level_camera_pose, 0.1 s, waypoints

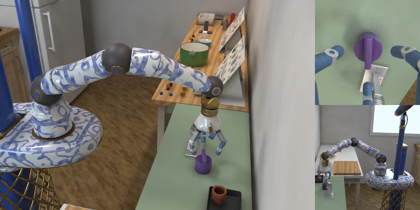R 192 705 926, 0 100 -1, -87 0 50, 84, tips 0 -50 147, 43 25 146, -43 25 147. Camera 808, 1 49 87, 100 -2 0
R548676482500600499413500550084t500500500i500500500m500500500

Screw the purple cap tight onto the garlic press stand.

R548685481500600500413500549083
